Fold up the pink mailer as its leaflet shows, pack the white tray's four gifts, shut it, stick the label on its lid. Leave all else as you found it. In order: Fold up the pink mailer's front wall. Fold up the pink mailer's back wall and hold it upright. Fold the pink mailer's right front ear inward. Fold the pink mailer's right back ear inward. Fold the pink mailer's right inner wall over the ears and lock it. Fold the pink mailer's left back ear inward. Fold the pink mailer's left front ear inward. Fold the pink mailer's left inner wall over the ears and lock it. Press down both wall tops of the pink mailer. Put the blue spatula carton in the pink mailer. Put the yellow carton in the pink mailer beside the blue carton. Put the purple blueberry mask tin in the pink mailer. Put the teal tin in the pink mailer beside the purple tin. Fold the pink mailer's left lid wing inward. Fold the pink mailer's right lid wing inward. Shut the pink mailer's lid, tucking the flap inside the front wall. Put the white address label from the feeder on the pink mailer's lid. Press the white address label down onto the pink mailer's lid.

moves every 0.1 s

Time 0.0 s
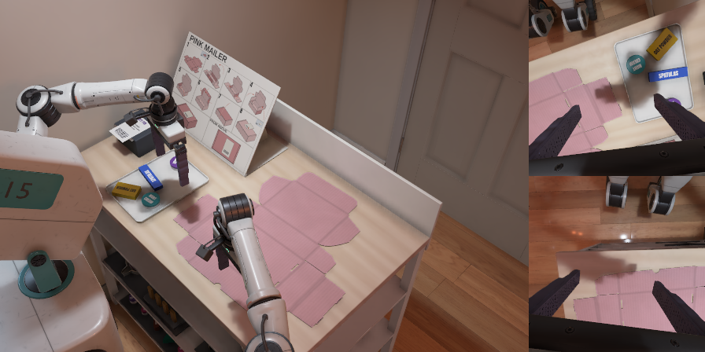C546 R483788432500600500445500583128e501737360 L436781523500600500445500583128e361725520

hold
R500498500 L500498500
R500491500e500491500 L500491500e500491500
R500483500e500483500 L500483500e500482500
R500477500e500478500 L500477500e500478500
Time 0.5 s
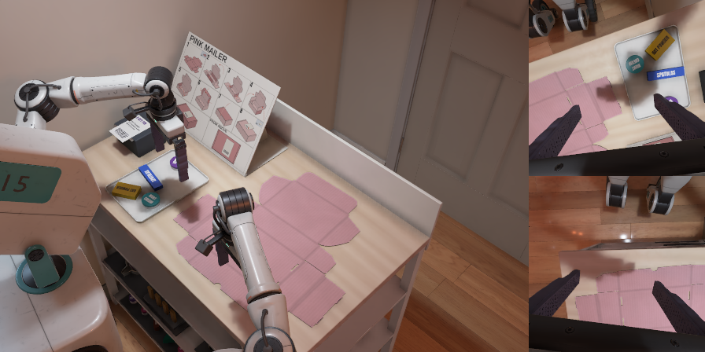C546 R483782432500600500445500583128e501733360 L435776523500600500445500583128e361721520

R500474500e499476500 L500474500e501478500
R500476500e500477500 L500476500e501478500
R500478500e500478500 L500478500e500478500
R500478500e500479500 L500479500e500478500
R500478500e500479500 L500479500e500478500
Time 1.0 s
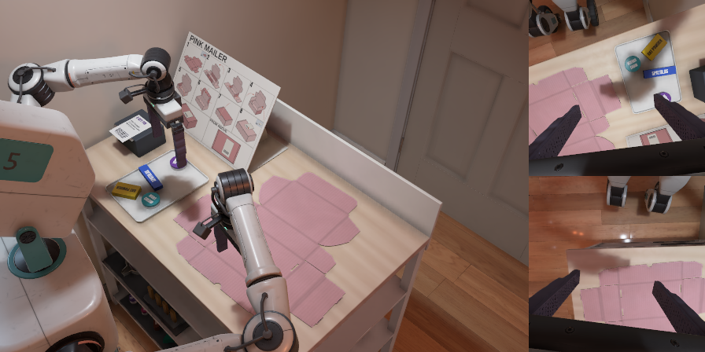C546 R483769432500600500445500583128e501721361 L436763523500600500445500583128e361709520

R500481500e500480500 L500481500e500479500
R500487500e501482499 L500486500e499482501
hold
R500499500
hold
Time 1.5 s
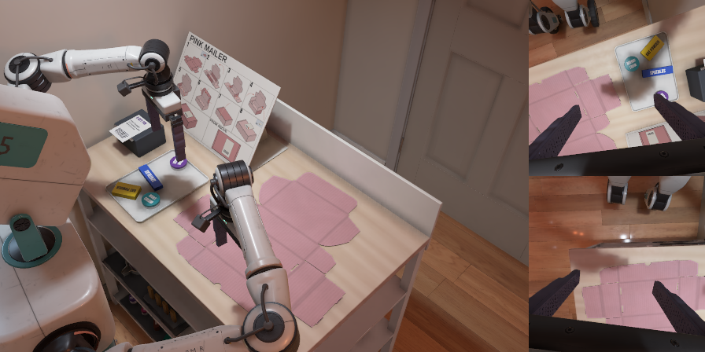C546 R483765432500600500445500583128e501714360 L435759523500600500445500583128e361702520

hold
hold
hold
B500500506
B500500517
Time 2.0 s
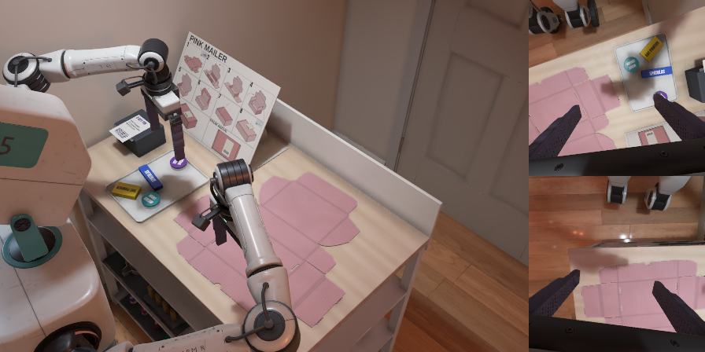C546 R483765433500600500444500583128e501714361 L434758524500600500444500583128e361702520

B500500530
R499500501 L499500501 B500500541
B500500552
L499500500 B500500560
L498500500 B500500567
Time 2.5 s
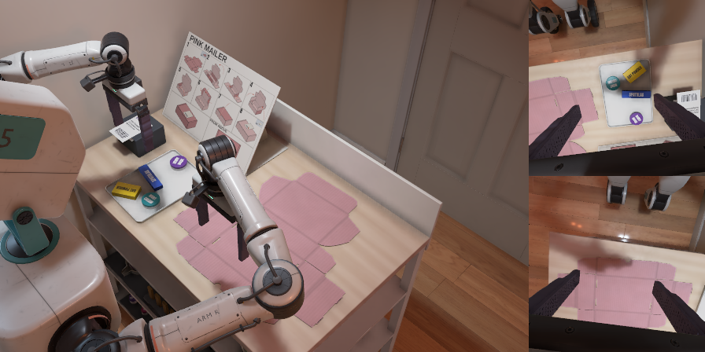C546 R473765451500600500429500571128e504714381 L408758531500600500429500571128e339702515

B500500572
B500500576
R499500501 L500499500 B500500577
B500500575
R500500500 B500500572
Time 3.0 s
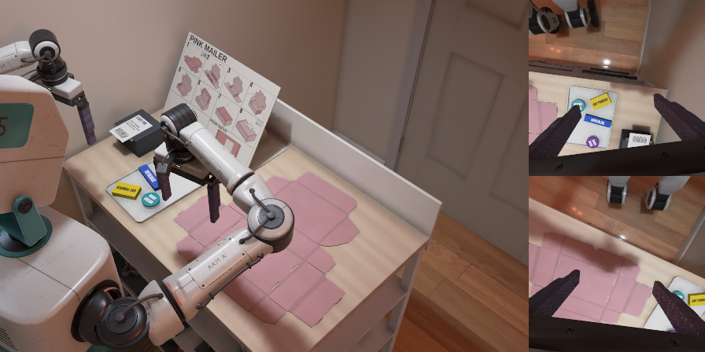C546 R452765474500600500412500548128e501714416 L367758533500600500412500548128e305702497

B500500567
B500500561
B500500552
L501500500 B500500542
R501499500 B500500531
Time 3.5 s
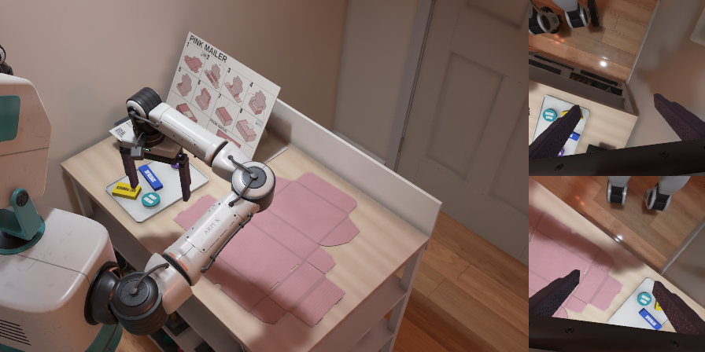C546 R433765487500600500404500530128e492714441 L338758527500600500404500529128e284702478

B500500519
R501500499 L501500500 B502500507
L502500500 B511500500
B526500499
R501501503 B539500500
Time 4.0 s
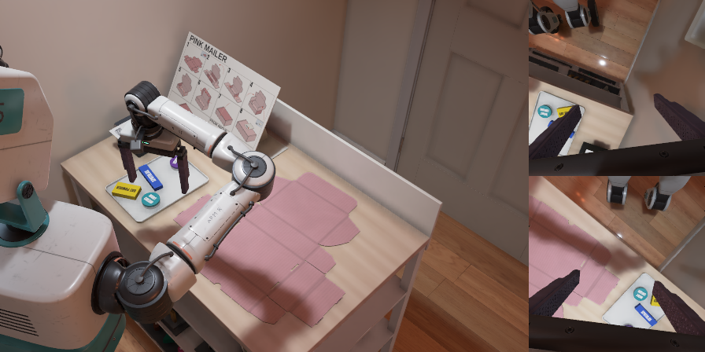C546 R433764494500600501404500527128e492714449 L338758532500600501404500527128e283702480

B543500500
B536500500
R500499498 B521500500
L499498498 B506500498
B499500490
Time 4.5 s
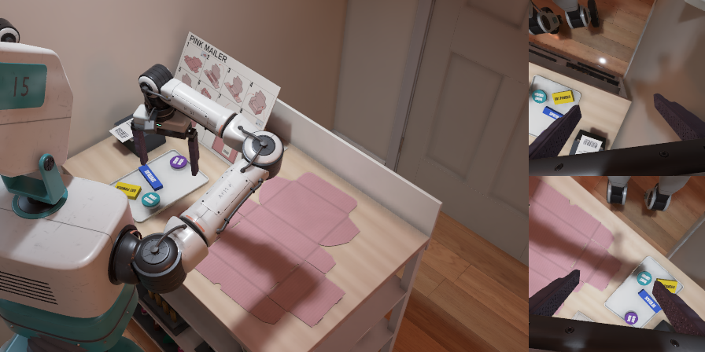C546 R438765507500600500404500528128e497714464 L342758546500600500404500528128e287702495

B498500479
B499500467
R502501501 L502501501 B500500456
R501500499 B500500447
B500500439
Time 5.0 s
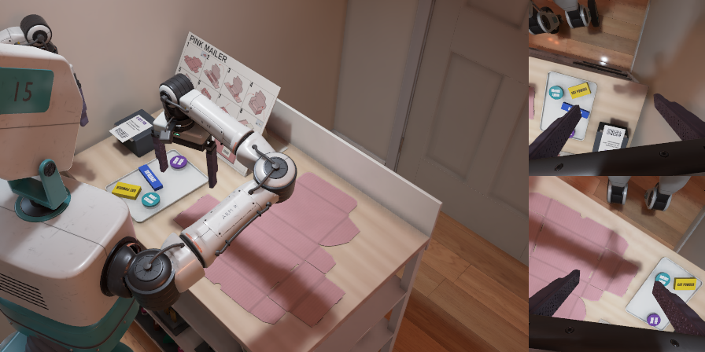C546 R452765497500600500409500543128e503714448 L364758551500600500409500542128e300702507

B500500432
R501500500 L501500500 B500500427
B500500424
B500500423
B500500423
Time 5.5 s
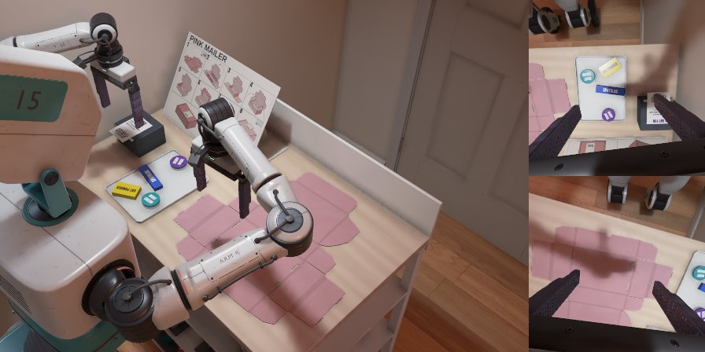C546 R475765475500600500425500566128e510714414 L405758551500600500425500566128e331702528

B500500424
B500500428
B500500433
B500500440
B500500448
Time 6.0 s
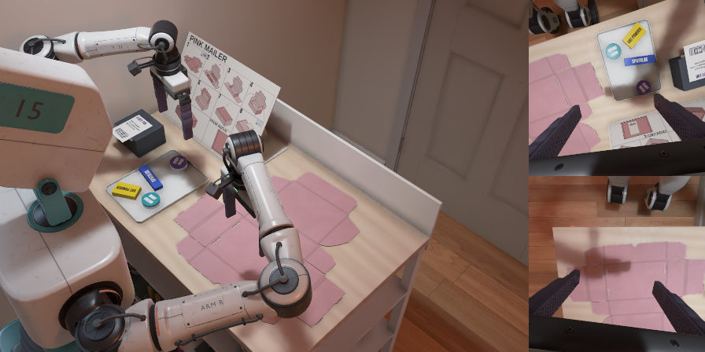C546 R489765451500600500444500583128e507714382 L441758542500600500444500583128e364702538

B500500458
R499500501 L499500501 B500500468
B500500479
L499500501 B500500491
R500500501 L499500501
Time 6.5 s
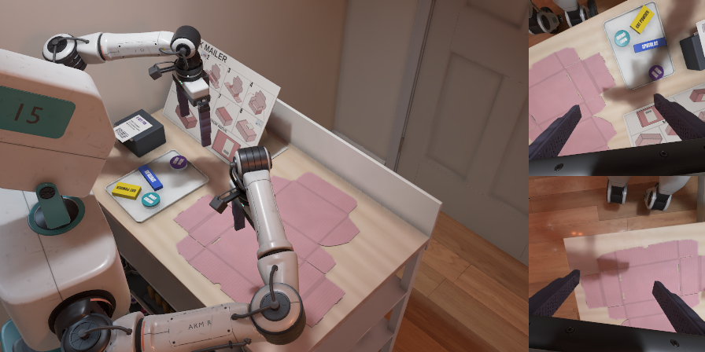C546 R492765442500600500452500588128e503714370 L452758537500600500451500587128e378702540

hold
L499500500
hold
hold
hold
R519513507502498497460 L506517499501498499460
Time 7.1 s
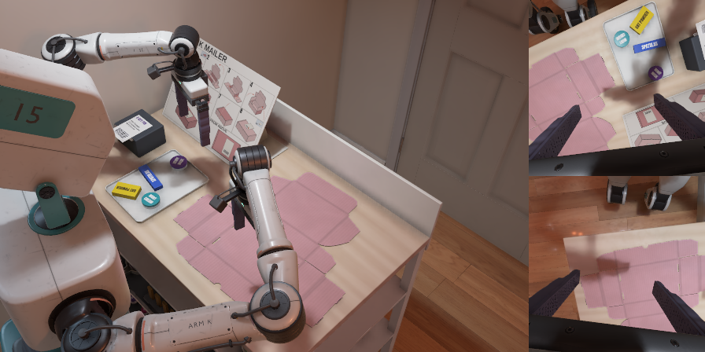C546 R492765443500600500452500587128e503714370 L451758537500600500451500587128e377702540

R538526514504496494460 L512534498501496499460
R546532516505496493460 L515542498501495499460
R547531517505496493460 L515541498501495498460
R546531516505495492460 L514540498501495497460
R545531517506495492460 L514540499501495497460e512508500
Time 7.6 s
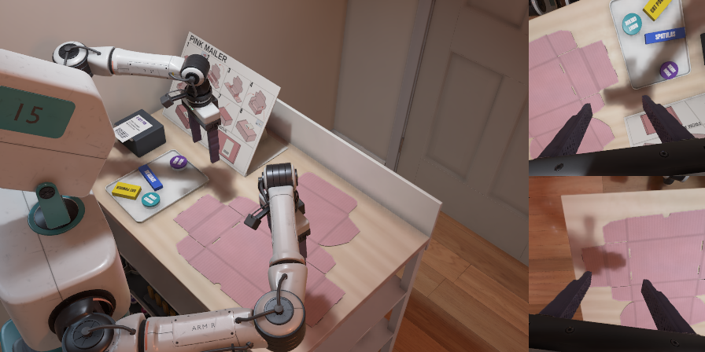C546 R515780451511599508445499583088e504722371 L459779536503600502444500583088e382709541

R546531517506496492460 L515540498502495498460e514508499
R547531517506496492460 L515539498502495498460
R547531517505495492460 L514540498501495498460
R545531517505495492460 L512539499501496498460
R539533515505496493460 L509537499501497498460
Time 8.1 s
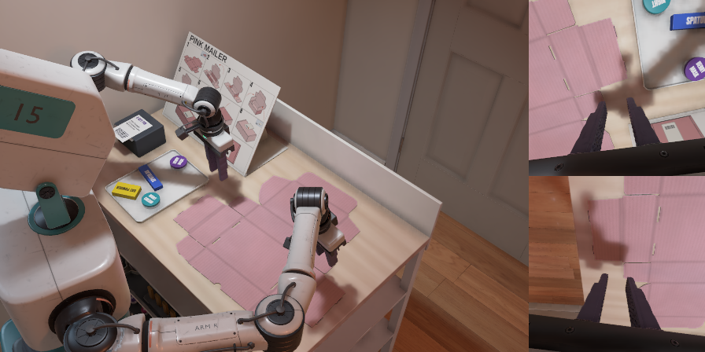C546 R539797460523596519438499578021e504731375 L466801535505600505437499577025e390716541

R531537512504497494479 L505534499500499498475
R518540507503498496500 L501532499500500499500
R506539503 L500530500
R501525501 L500518500
R500509501 L500506500
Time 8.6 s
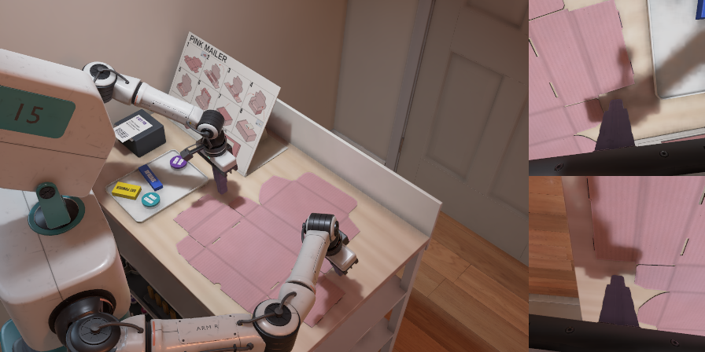C546 R548816463527593523435500576000e502741378 L467817535506600505436500577000e393723541

hold
hold
R500506500 L500505500
R500512500 L500511500
R500514501 L500514500e506502498
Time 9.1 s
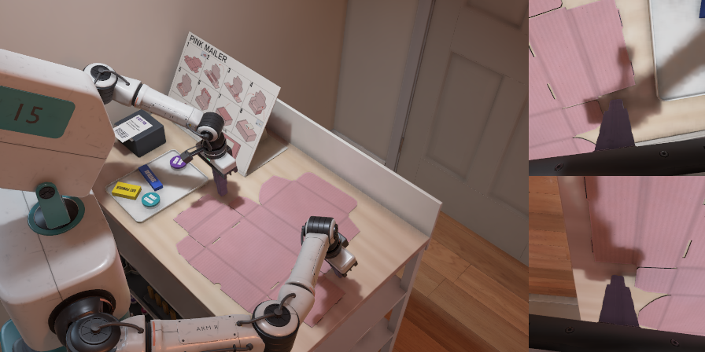C546 R548818463527593524435500576000e502742378 L467819535507600505436500577000e394724541

R499512499 L500513499e506502498
R491508487497501503500 L497507493
R483504474494502507500 L494502487500501500500
R478503467492502509500 L494501483500503500500
R478503465491503511500 L496502483500503500500
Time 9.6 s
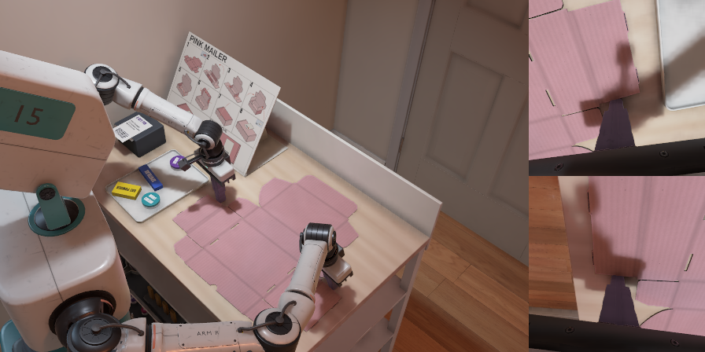C546 R542822455520597516437500578000e503743374 L466822531507600506437500578000e394724540

R478503466491503511500 L498502484500503500500
R478503466492503510500 L499502483499503501500
R478503466495503507500 L500502481499503501500
R478502467498503503500 L500502481499503500500
R478502466499502501500 L500502481499503500500
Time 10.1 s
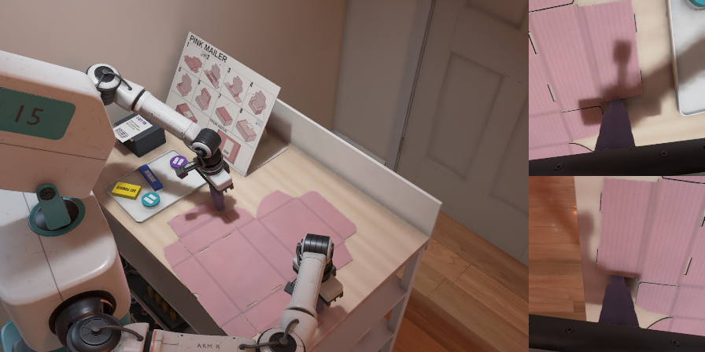C546 R530822437508600506442500581000e504742362 L466822523507600506442499581000e396723540

R479498469499502501540 L500499482499503500540
R483480479500503502540e499487474 L501484485499502500540
R485462492502504504540e500481483 L502468487500500500540
R471468500508510511540e498489480 L501475474500500500540
R455486502513518519540 L500492457500500500540
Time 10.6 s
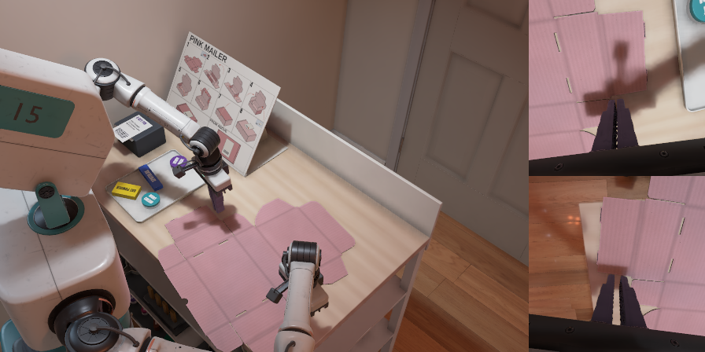C546 R518811428501599510450492586020e503737347 L466813513507600505444500583014e398719539

R449496503517522524540 L500499448501500499540
R448498505518523525524 L500500447501501499536
R448498506518523525500 L499501448
R450498506518523525500 L499501448500501499500
R451497506518523525500 L500501447
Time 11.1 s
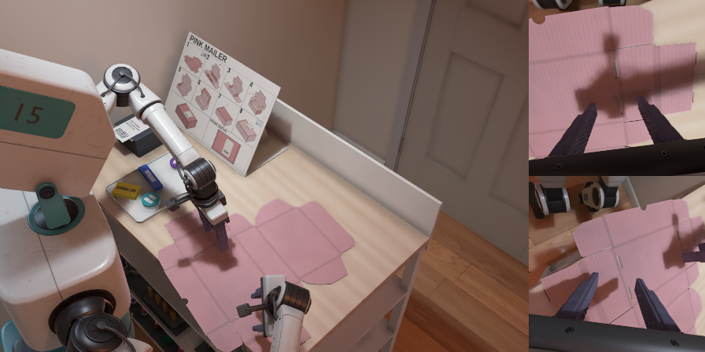C546 R490810429471583547501452587064e494744325 L466813485509599507445500583072e412718531

R451496505518523525500 L499501448e532500475
R452496505518522525500 L499503453e530501474
R455496505517521523500 L500505460500501499500
R466500503514517517500 L500507476
R476504502512512511500 L500508491
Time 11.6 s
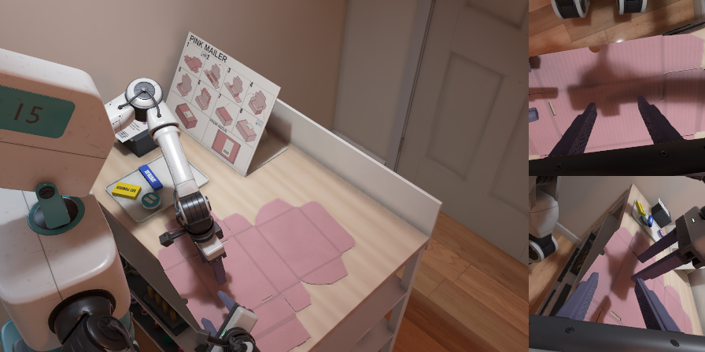C546 R466809432468550581555440559064e480747308 L465815462510599507445499584072e426720519

R481507502510509508500 L500509499
R483510501509508506500 L500509500
R489522500510505498500 L500511500
R495536500510502490500 L500513500
R498531499507500490500 L500510500
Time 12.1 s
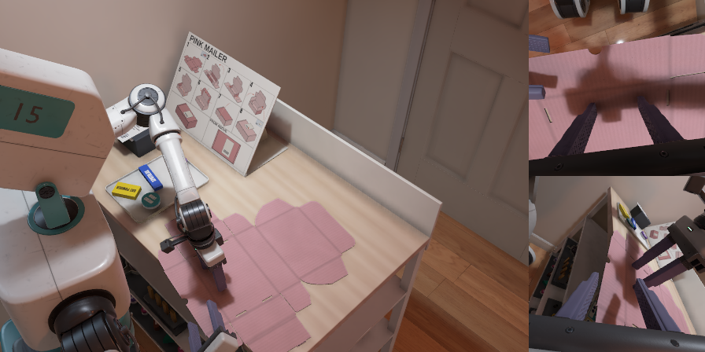C546 R460819432477533592561432540064e468761305 L466821462510599507446500584072e427723518

R498515499503500495500e491511500 L500504500
Re501500500
hold
hold
R505498506 L500504500
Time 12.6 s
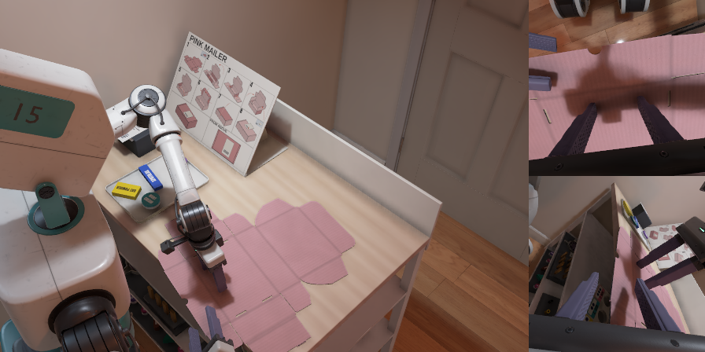C546 R459822432478531593558428538064e465764305 L466821462510599507446500584071e427724518

R513497515e507508510 L500506500
R514490516e508505509
R510480509499500501500e510493502
R508475506497500504500
R512475508495500507479
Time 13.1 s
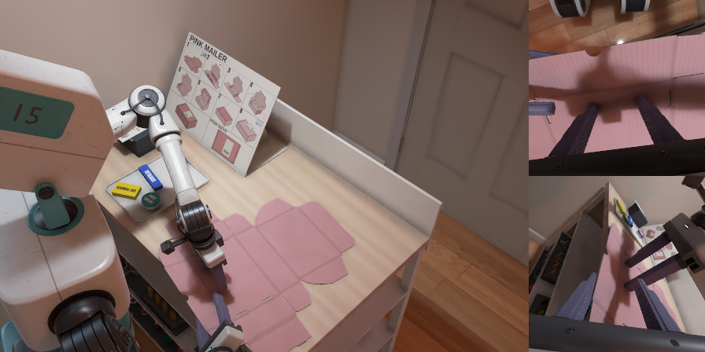C546 R464815437477533592560430540065e471762308 L466821462510599507445500584071e427724518

R509483507495500509500
R503495502495501509461
R498502499495501507500
R496504497496500506466
R496504497497500505500
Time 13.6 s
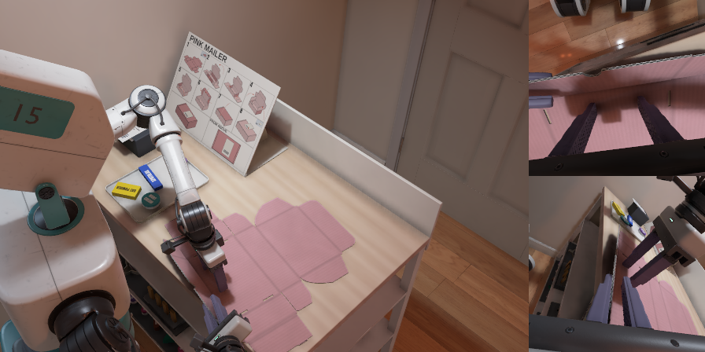C546 R465812438472538588569444546007e477757310 L466821462511599507445500583072e427724518

hold
hold
L499506500500500500476
R502500501495501507500 L499498507495491501500
R505498504489501517500 L501484517487478502500
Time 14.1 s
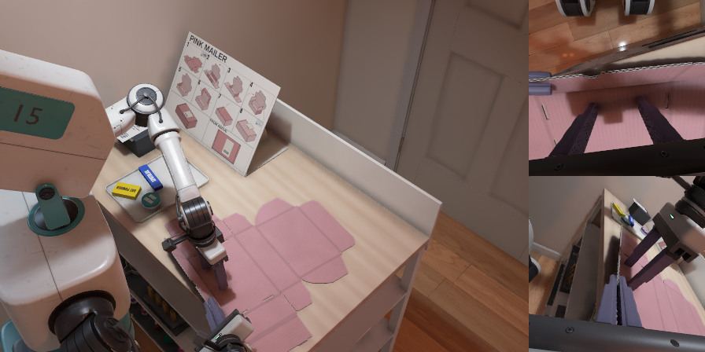C546 R465812438469540586573452548003e479756311 L466820464509600503437504578060e426724520

R508497505485500523500 L504475524482469502500
R509498506484500525500 L505477526481466503500
R509499506484501525500 L506481526481466503500e457501529
R509501506484501525500 L506482526481466503500
R508502505484501525500 L506482526481466504500
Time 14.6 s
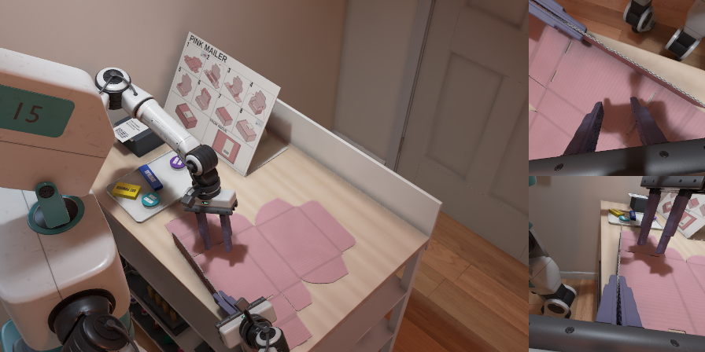C546 R470810441450546573583503555003e489753322 L468808478512596473404518520048e403724537

R508504505484501525500 L506482526481467505500
R508505505484501525500 L506480527481467506500
R508506506484501525500 L505480529480468509500
R507508506484501525500e511508533 L504479530479470512500
R507508505485501524500 L502478530479472515500
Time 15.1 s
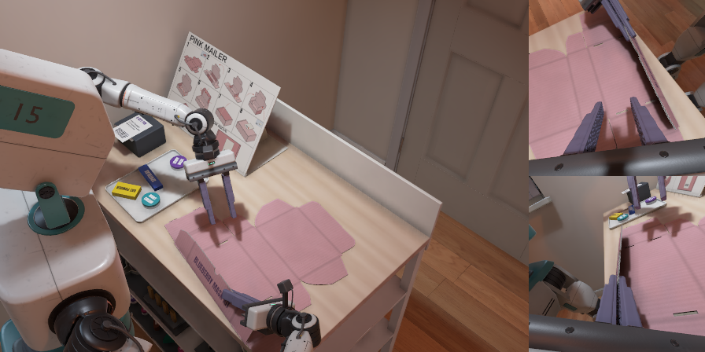C546 R475812444430538560570555546003e496756338 L471797493521583449409496458048e386728543

R503503503 L501478530478474518500e493500502
R497496499503501496500 L500476529477477521500
R495489495511501486500 L499476527477479522500
R498485491514500484500 L500479525476480523500
R502484487516501486500 L503485522476481523500
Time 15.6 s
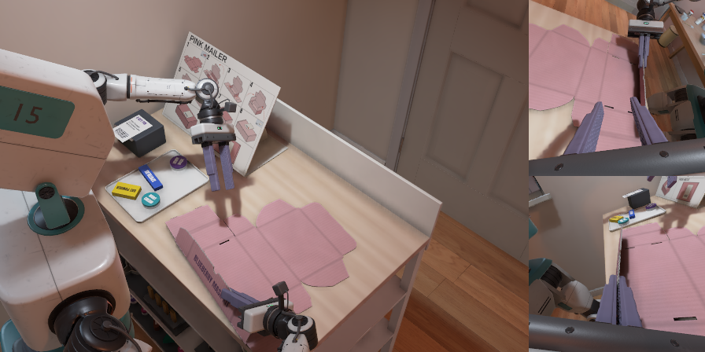C546 R474808442436540566577539551003e494754333 L471785509518562424446441440048e386729543

R507482483518502488500 L508492516476481523500
R510481479519502489500 L513502507476480523500
R511481477519502490500 L517513499476480522500
R511481477519503491500 L521521493477480522500
R511480477519503491500 L523525490477480523500
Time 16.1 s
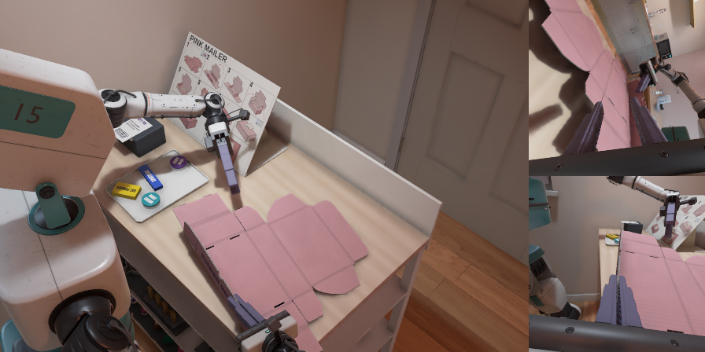C546 R480798430447526581584503554003e485751315 L479790510528533410498406466048e397741538

R508485482515502493500 L517520492483485517500
L508510497492493507500
R500499499
hold
R500500500 L500500500501500500500
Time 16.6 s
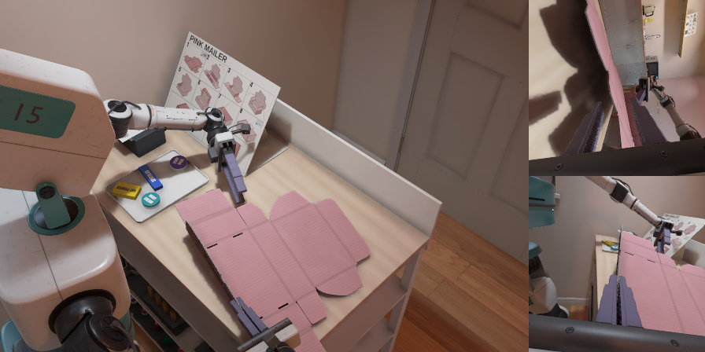C546 R481795427449521583585494553003e481750311 L483794508534525409512403477048e399748535

L507505492
L517513480
L524517471e520508487
L527515469e521507485
L527513469e521507484
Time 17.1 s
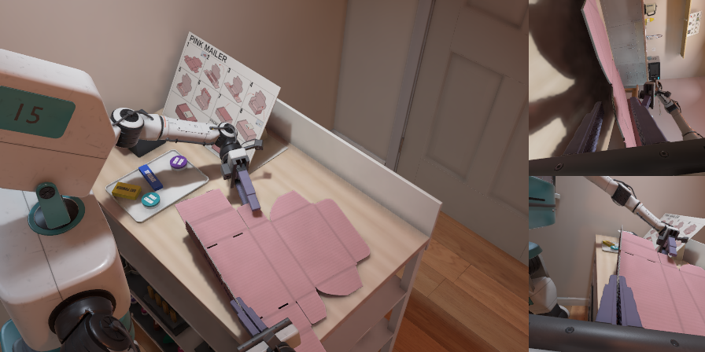C546 R481795427449521583585494553003e481750311 L493800496534526409512403477048e407751530

L527512469500499500460
L520509477500499500460
L509504490500500500460
hold
hold
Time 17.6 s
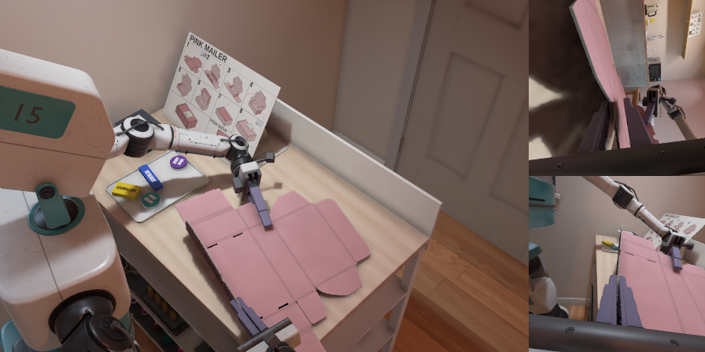C546 R481795427449521583585494553003e482750311 L500803488534525409512403477014e414754524

L499500500500500500475
hold
hold
hold
hold
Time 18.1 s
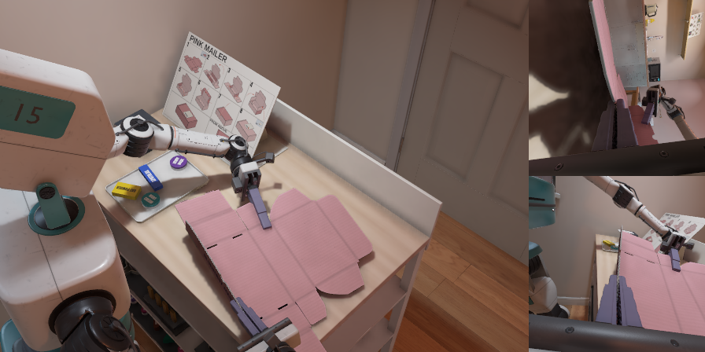C546 R481795427449521583584494553003e482750311 L500803488534525409512403478003e414754525

R500499500501500500500
R499504500500500498500 L501500499504502492500
R498511500499501494500 L501500497508505479500
R497514500498501493500 L500501496511507471500
R498512500498501493500 L498501495513507468500
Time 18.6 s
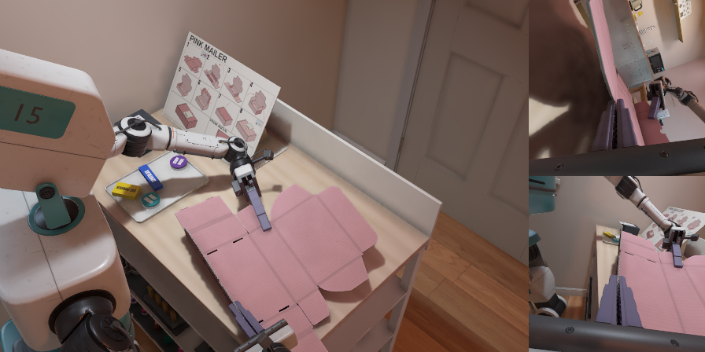C546 R480800427452528583584488553003e481750310 L500803487536525410481408467003e412755526

R498511501499501494500 L495501495515506467500
R498510501499501494500 L493502495515506467500
R498511501499501494500 L492503495515505467500
R498511501499501494500 L490505494515505467500e476505510
R497511501499501494500 L488506494515504467500e475507509
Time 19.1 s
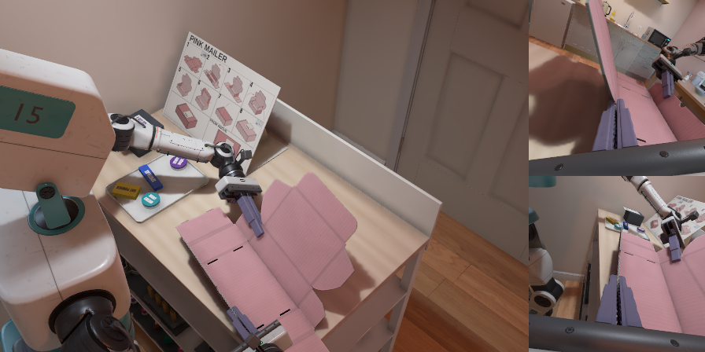C546 R479806427456537582582480553003e481749309 L496805484544526414432448449003e400756532

R498511501498501494500 L488508494515503467500
R498511501499501494500 L487510494515503467500
R498511501499501493540 L486511494515502467500
R499508501499501495540 L489509495511501476500
R500504500500501498540e501497500 L495505498505501489500
